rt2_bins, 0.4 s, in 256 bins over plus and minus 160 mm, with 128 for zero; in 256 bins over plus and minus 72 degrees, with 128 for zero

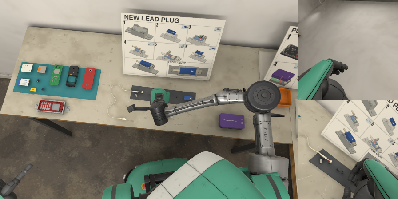R 454 34 60, -1 0 -100, 97 -23 -1, 6, tips 17 32 106, 18 62 108, 6 44 74, -10 40 66, -22 39 60. L 263 547 248, 88 -48 6, -43 -83 -35, 96, tips 15 12 123, 21 -106 124, 4 -106 125, -13 -107 122, -28 -104 102. Camera 166 113 1012, 30 -5 -95, -14 -99 1

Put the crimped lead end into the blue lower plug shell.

0 174 164 126 128 127 127 239 128 128 128 128 128 128 128 128 128 128 128 128 128 128 128 128 128 128 128 128 128 0 128 128 128 128 128 128 128 128 128 128 128 128 128 128 128
